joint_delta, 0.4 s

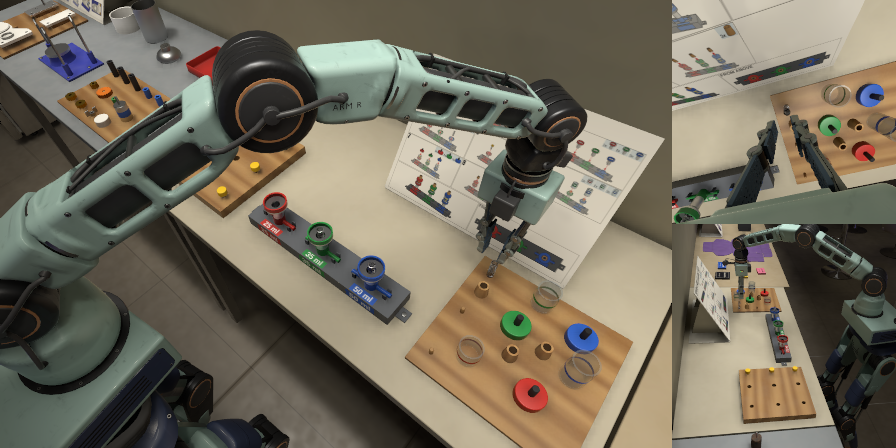R joints 35 60 -10 54 9 67 -36, 541 -420 956, -1 0 -100, -14 -99 0, 26. Torso joints 421. Base. Camera 49 -462 1587, 49 38 -78, 55 -83 -6

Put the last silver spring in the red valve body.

R504523499466499507500500
